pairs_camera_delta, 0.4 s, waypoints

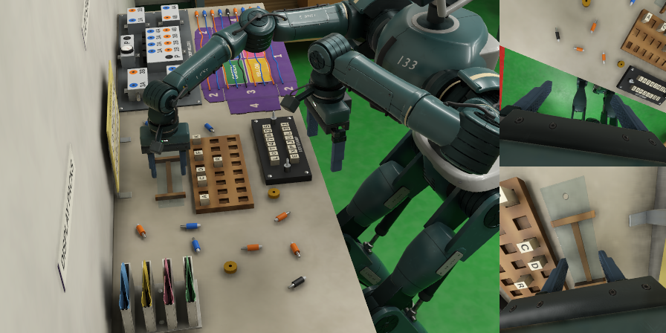R -192 9 1688, 1 78 63, -99 9 -10, 58. L 146 -38 1398, 2 78 62, -31 -59 75, 110. Base. Camera 1083, -2 -78 -62

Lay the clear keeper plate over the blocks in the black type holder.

R: position x=+0 y=-2 z=-1 rotation rx=-0.1 ry=-0.2 rz=+0.0 grip=-10 | L: position x=+0 y=+0 z=+0 | base forward=+0 left=+0 turn_left=+0.0
